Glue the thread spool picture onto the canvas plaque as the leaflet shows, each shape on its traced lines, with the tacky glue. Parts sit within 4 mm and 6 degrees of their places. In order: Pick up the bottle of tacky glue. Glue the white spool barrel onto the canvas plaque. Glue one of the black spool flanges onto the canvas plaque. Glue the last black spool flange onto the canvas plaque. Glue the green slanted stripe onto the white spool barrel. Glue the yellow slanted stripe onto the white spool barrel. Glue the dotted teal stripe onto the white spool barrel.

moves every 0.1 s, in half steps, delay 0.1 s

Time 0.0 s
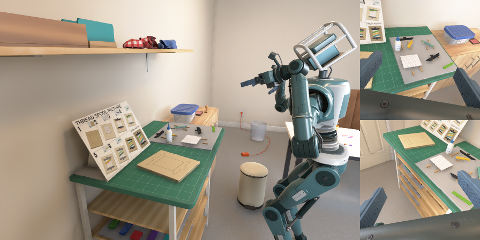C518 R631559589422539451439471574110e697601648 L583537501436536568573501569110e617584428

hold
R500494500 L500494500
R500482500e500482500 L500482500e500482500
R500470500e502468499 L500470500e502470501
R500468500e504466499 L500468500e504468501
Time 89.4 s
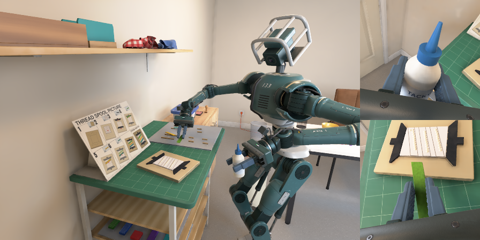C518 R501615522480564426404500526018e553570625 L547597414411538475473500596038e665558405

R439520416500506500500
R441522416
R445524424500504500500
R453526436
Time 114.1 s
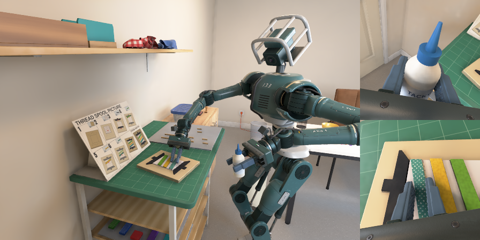C518 R495630484476565428405500531022e545573585 L547596414411538475473500596038e665558405

hold
hold
hold
R502498501 L492500514
R500496500 L480502530500502500500
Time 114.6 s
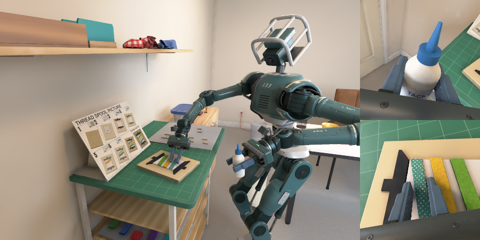C518 R495630484477565428405500531023e545574585 L547596414411538475473500596038e665558405

R498490499 L465502549500506500500
R499486502500500500537 L453500562499506502500
R499478510 L443498576499508502500
R498470522 L437498585500510500500
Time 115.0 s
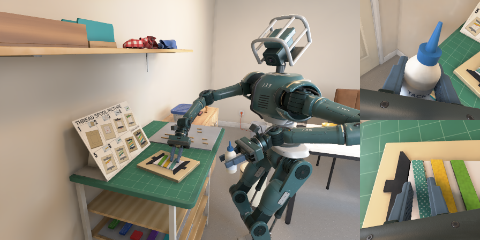C518 R495629484477565428405500531024e545572586 L540597423410538477476500597038e653558400

R497462543500504500500 L436500589500510500500
R494456563500506500500 L437498589499510502500
R489454582500512500500 L439498590499512502500
R487456596500518500500 L439498592499512502500
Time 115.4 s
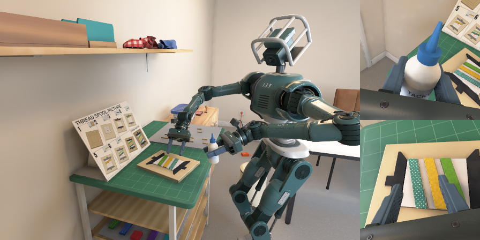C518 R494621492475565428406500533060e543566595 L526596441408537484483500598038e625555398

R488462602498522499500e515446586 L440498594499514502500e381478537
R492468603498524499500e521454584 L442500594499514502500e387478543
R495474606500528500500 L445498593499514502500e401488547
R499476607500530500500 L448500596501514502500e410498551
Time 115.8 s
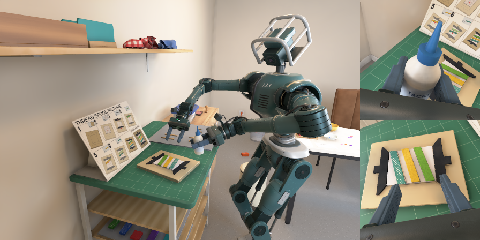C518 R492613514464564432412500547060e546555614 L513596461407535493492500600038e600551405

R503478608500530500500 L449500598501514502500e415496556
R507482607501530498500 L451502599499514502500
R511484608501532498500 L453502599499514502500
R515486607500534500500 L457504600501514502500
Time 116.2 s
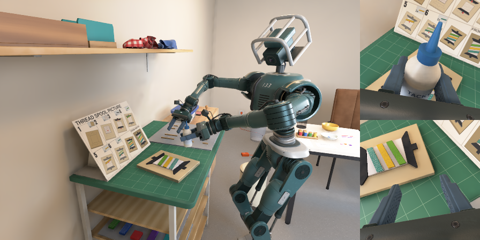C518 R493608537450564442424500565060e555553632 L501596482406534502502500600038e581551417

R519488608500534500500 L461506601501514502500
R522486607500532500500e566500565 L463506604501514502500e445508575
R526488608500534500500e569498559 L464508604499514502500e447508577
R530490607500534500500e573500554 L469510603499514502500e457512576
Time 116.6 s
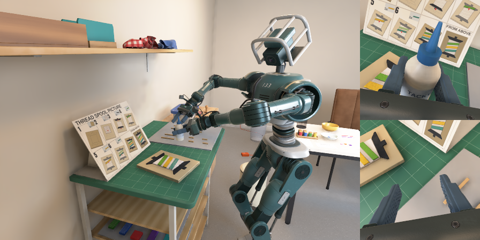C518 R497605560437564456443500582060e569554647 L492598504406532512512499599038e568553432

R532490606500534500500 L473512604501512502500e463520577
R534490606500532500500 L475516605501512502500e466520584
R539492605501532498500 L479522604499512502500
R541494604501532498500 L483528603499512502500
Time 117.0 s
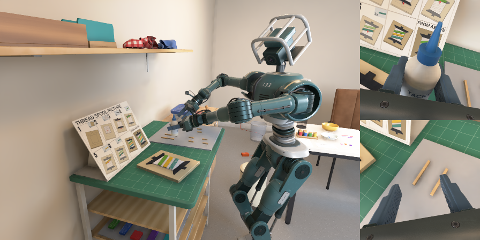C518 R503602583428564472464500593060e585554658 L486600526407531520521499598038e559557449

R544490602502530501500 L488532602501510502500
R546494601502528501500 L489542596501510502500
R548492601500526500500 L490548584501508502500
R548494599500526500500 L493552566500506500500
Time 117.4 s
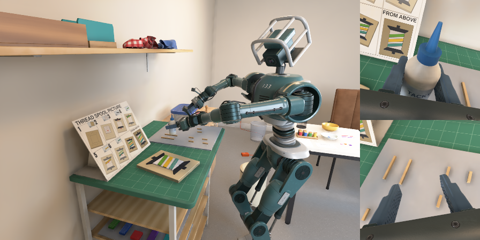C518 R513601605424564489486500599060e605556665 L482608548408529527528499596038e556564468

R547494589500522500500 L494548546
R539494579501518498500 L495536526
R529494561501512498500 L496522509
R518494542500508500500
